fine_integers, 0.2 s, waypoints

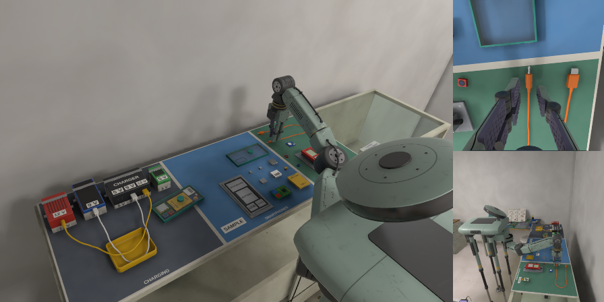R 776 -307 38, 1 0 -100, 99 -10 1, 26. Base. Camera -46 577 833, 63 -48 -61, -57 -82 7
77611,-30656,3793,23221,21010,114,2590,0,0,0

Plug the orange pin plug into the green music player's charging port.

77772,-30811,2193,23381,20978,-21,2590,2,19,0
